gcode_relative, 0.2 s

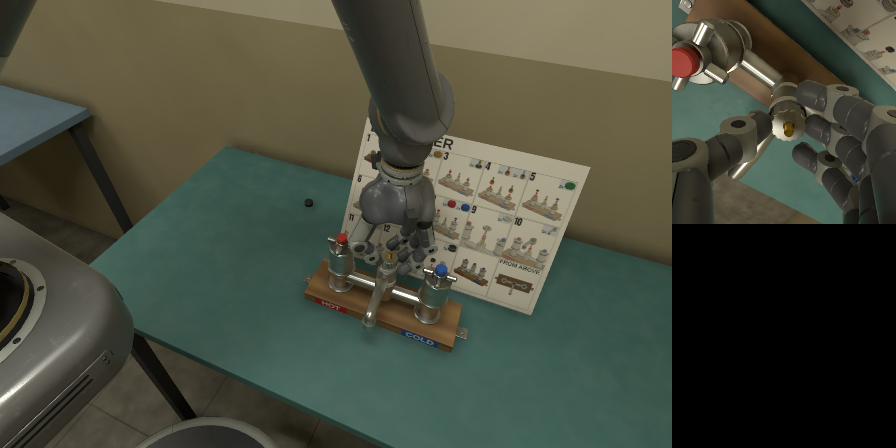R 501 -235 156, 1 0 -100, 66 -75 1, 26, tips 0 -22 175, 30 18 177, 0 28 178, -30 19 177. Camera 72 -367 661, 63 34 -70, 49 -87 1

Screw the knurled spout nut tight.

G91 G1 X0.4 Y1.0 Z-0.1 A0.1 B0.0 C-24.3 S11.0
